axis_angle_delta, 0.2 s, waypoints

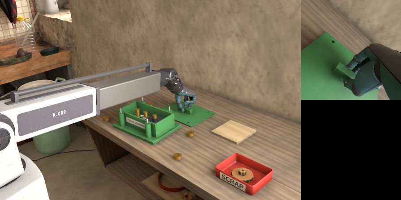R 946 -14 24, 0 0 -100, 98 -19 0, 11, tips 15 36 121, 24 62 122, 4 62 122, -8 30 75, -17 31 66. Base. Camera -258 -791 743, 70 57 -42, 60 -79 -7

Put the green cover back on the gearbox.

position: 0.0 0.0 0.1; gripper: 0.0; thumb: 0.8 4.6 -3.5; index: -0.5 -2.8 -1.2; middle: 0.1 -2.6 -1.5; ring: 0.0 -0.1 -0.4; little: 0.1 0.0 -0.4
base: 0.0 0.0 0.0
